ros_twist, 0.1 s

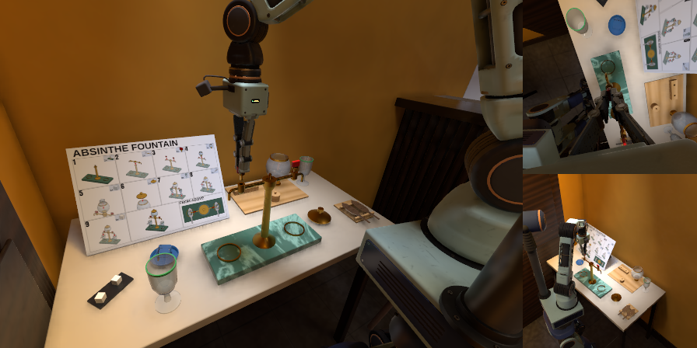R 331 343 298, 0 0 -100, 97 23 0, 7. Base. Camera -164 459 535, 84 -28 -46, -29 -96 6

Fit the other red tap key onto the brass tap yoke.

twist: {linear: {x: -0.004, y: 0.004, z: -0.034}, angular: {x: 0.00, y: 0.00, z: 0.00}}
gripper: {position: 0.000}
cmd_vel: {linear: {x: 0.000, y: 0.000}, angular: {z: 0.00}}
